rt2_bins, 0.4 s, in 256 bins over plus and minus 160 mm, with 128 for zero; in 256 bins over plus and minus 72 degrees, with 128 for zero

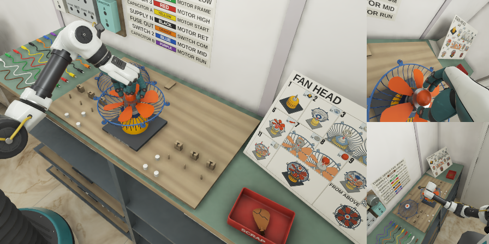R 490 -460 166, 0 0 -100, 36 -93 0, 40, tips 15 19 125, 25 74 126, 6 74 125, -10 41 58, -22 41 52. Base. Camera -34 -890 731, 62 29 -72, 44 -90 1

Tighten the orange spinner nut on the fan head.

0 127 127 128 128 129 212 151 128 129 128 128 128 128 128 127 128 128 129 131 128 127 130 128 128 128
